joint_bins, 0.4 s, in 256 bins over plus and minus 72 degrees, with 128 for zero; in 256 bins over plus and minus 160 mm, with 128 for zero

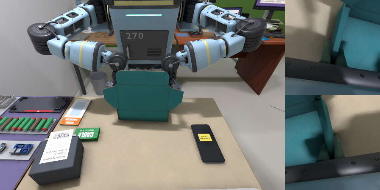R joints 106 30 -106 117 61 -76 94, 429 -98 821, 21 0 -98, -3 -100 0, 9. L joints 109 31 -109 116 63 -73 90, 437 111 820, 21 0 -98, -3 -100 -1, 9. Torso joints 426. Base. Camera 949 25 1293, -79 -4 -62, -4 100 -1

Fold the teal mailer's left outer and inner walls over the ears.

130 125 130 112 135 132 114 15 132 125 129 113 136 132 115 15 128 128 128 128
